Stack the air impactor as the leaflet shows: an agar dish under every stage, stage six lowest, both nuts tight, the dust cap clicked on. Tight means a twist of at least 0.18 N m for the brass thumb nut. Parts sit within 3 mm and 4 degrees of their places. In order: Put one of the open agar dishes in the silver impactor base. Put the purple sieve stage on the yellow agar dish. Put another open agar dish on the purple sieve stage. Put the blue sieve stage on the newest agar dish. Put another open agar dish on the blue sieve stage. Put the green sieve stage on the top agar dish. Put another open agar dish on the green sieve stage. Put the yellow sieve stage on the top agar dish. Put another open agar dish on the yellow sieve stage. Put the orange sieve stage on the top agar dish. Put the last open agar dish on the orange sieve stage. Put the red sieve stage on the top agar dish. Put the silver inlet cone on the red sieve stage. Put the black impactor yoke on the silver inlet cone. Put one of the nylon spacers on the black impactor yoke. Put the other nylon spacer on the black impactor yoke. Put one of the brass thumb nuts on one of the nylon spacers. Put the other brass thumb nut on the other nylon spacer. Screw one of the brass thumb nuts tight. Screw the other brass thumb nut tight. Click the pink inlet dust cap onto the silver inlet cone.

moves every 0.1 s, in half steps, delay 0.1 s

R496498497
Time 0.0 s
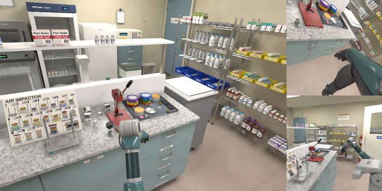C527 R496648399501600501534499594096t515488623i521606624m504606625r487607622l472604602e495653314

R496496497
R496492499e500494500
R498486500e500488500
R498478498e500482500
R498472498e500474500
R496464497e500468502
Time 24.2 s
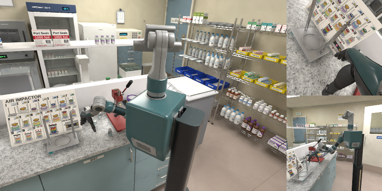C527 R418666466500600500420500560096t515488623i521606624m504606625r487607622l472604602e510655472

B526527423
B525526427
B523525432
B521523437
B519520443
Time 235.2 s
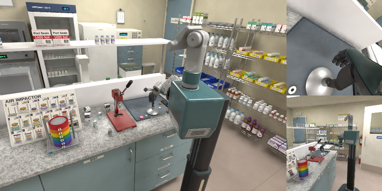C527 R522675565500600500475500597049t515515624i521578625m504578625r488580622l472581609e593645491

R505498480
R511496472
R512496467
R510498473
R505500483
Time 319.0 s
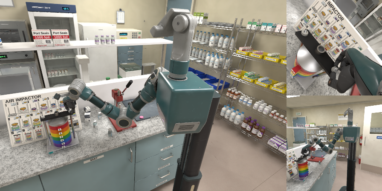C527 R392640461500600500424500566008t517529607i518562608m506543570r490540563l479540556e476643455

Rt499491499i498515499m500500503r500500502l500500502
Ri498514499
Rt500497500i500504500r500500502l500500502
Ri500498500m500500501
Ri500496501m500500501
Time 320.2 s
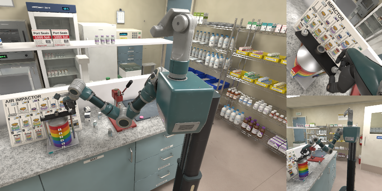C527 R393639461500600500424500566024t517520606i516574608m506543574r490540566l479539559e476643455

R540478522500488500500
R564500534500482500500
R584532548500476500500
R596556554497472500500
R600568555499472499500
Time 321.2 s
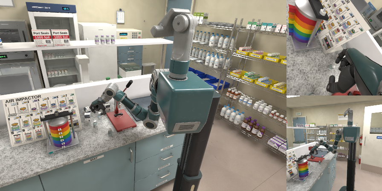C527 R431657482500600500406500535024t517520606i516574608m506543574r490540566l479539559e522656471

R621544545500488500500
R624536545500492500500e656450515
R622530546500496500500e646442502
R621526553e623448474
R617524558500504500500
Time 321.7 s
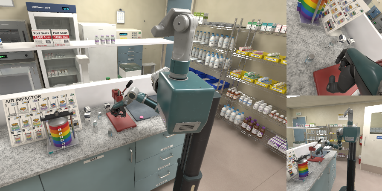C527 R463668495500600500403500525024t517520606i516574608m506543574r490540566l479539559e562647471

R611518569500510500500
R603514580500514500500
R596512590500520500500
R589508598501524499500
R582504602501528499500e518480507
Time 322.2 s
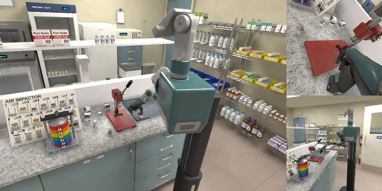C527 R492673515499600500406499534024t517520606i516574608m506543574r490540566l479539559e584634464

R577500605501530499500e507488515
R572502606501530499500e502490524
R572504609501530499500e496490530
R572504609500532500500
R570506609501532499500
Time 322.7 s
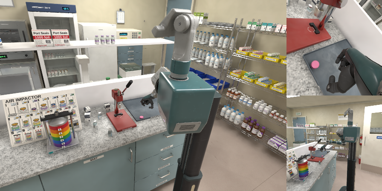C527 R513674544500600500418500558024t517520606i516574608m506543574r490540566l479539559e587629469

R568508608501532499500
R567510609501532499500
R567512609501532499500
R564516609501532499500
R557524600501530499500
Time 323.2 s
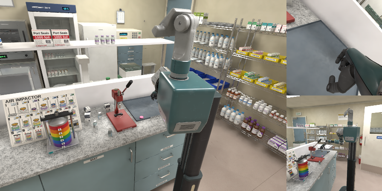C527 R534677577499600499441500581024t517520606i516574608m506543574r490540566l479539559e581626484

R548534583503524497500
R538540562503518497500
R525542541501514499500
R512538522501508499500
R502530507
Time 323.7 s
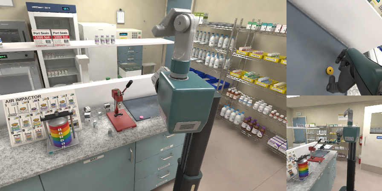C527 R544685595499600499456500590024t516520606i516574608m506543574r490540566l479539559e574626494

R499516499
hold
hold
R497500497
hold
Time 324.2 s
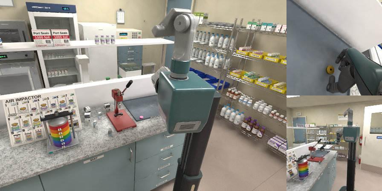C527 R545690596500600500457500590024t517520606i516574608m506543574r490540566l479539559e571627495

R497498497
hold
hold
R496498496
R493496496
hold
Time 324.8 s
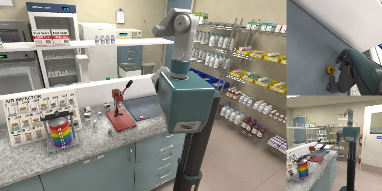C527 R545690596500600500457500590024t516520606i516574608m506543574r490540566l479539559e571627495

hold
hold
R500500497
R499504496
R497508497
R497508497
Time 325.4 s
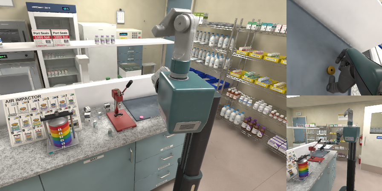C527 R544690596500600500457500590024t517520606i516574608m506543574r490540566l479539559e571627495

R497508497
R497508494
R497508494
R499508496
R497508497
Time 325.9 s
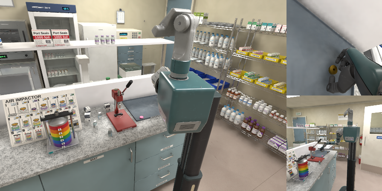C527 R544693596500600500457500590024t517520606i516574608m506543574r490540566l479539559e570628495

R497508497
R497506497
R499506499
R497504497
R499502496
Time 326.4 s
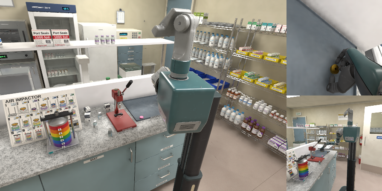C527 R544695596500600500457500590024t516520606i516574608m506543574r490540566l479539559e569629495

hold
hold
hold
Rt500503500i500495500
Rt500504500
Ri501495500
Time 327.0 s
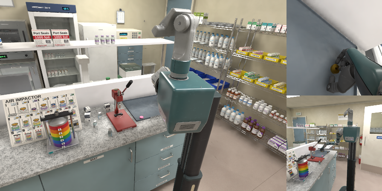C527 R544696596500600500457500590022t516521606i517572608m506543574r490540566l479539559e569629495

Ri501495500
Rt501503500i501495500
Ri501495500
Rt500503500i500495500
Rt500500499i500499499
Rt500501499i500498498m500500498r500500498l500500498
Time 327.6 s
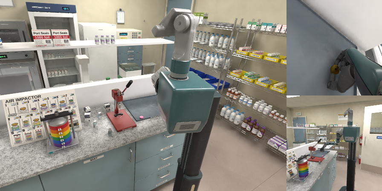C527 R544696596500600500457500590014t517525607i518564609m506543574r490540566l479539559e569629495

Rt500502499m500500497r500500497
R497496497t500503499i500496499m500500497l500500497
R497494497m500500497r500500497
R497490497m500500497r500500497l501501498
R499484496m500500497l501501498
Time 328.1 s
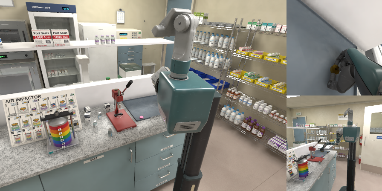C527 R544696596500600500457500590013t517526606i517565608m506543571r491540563l478539556e569629495

R499478496i501496498m500500497r499501498l500501498
R500474497m500501498
R499476499
hold
hold
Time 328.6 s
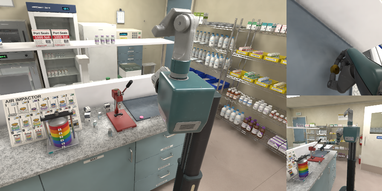C527 R544691596500600500457500590013t517526606i518565608m506544567r490541560l478541554e571627495

R497498497
hold
R497492494
R494482489
R484470476500498500500
R468462452500494500500
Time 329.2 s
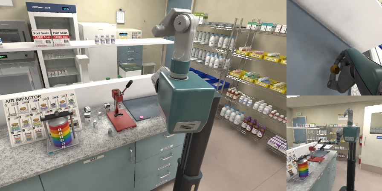C527 R544689595500600500457500590013t517526606i518565608m506544567r490541560l478541554e572627494

R451458427500490500500
R435460403500488500500
R425464394500486500500e522520443
R422472388500484500500
R419478388499484501500
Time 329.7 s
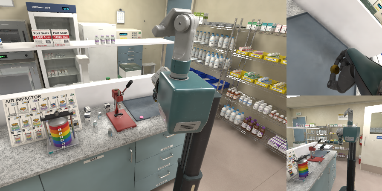C527 R528678573500600501448499585013t517526606i518564608m506544567r490541560l478541554e581631477

R419480385497486500500
R419484385497486500500
R419488385499488501500
R419490385499488501500
R418494387497490500500
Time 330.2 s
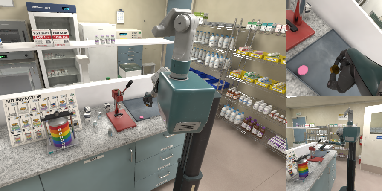C527 R510674546500600501439499579013t517526606i518564608m506544567r490541560l478541554e582635467

R418496387499490499500
R413498388500490500500
R409496392500492500500e469526492
R405496400497494500500e478508540
R401494407497494500500e473500577
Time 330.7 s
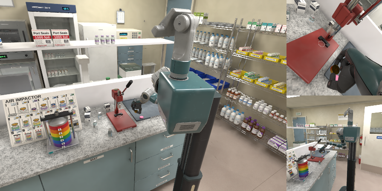C527 R485672514500600501432499573013t517526606i518564608m506544567r490541560l478541554e574643461

R397492411499494499500e439520566
R388488417500494500500e402544535
R383486423500494500500e379552516
R379482430e366546509
R380472437500496500500e357534506
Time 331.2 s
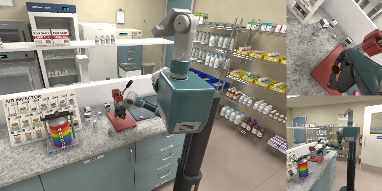C527 R460670494500600500429500570013t517526606i518564608m506544567r490541560l478541554e556651470

R382460441e353522502
R387448444500496500500
R392436445500496500500
R397424451499496501500
R403416453499496501500
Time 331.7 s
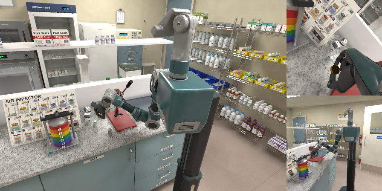C527 R426657478500600500427500568013t517526606i518564608m506544567r490541560l478541554e509654469

R410408457
R417410462500496500500
R426418464
R436432468500496503500
R447450474
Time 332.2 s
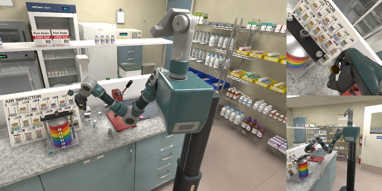C527 R405637469501600500425501567013t517526606i518564608m506544567r490541560l478541554e482645465

R460470481
R477492486
R489506492
R499506496
hold
